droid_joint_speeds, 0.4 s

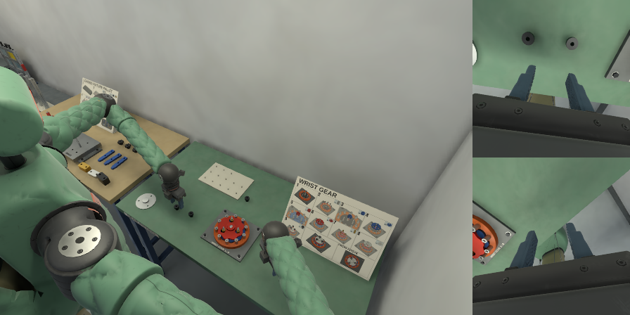R joints 83 76 -112 128 -110 68 -105, 529 -398 183, 0 0 -100, -33 -94 0, 48. L joints 69 48 -108 132 -124 75 -80, 467 145 117, 0 0 -100, 17 -99 0, 50. Torso joints 923. Base. Camera 122 -678 1159, 50 55 -67, 73 -69 -3

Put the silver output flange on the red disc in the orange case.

[0.00, 0.00, 0.00, -0.01, 0.00, -0.01, -0.01, 0.57, -0.02, 0.52, -0.10, 0.17, -0.14, -0.15, -0.23, 0.55, 0.001, 0.000, 0.000, 0.000]
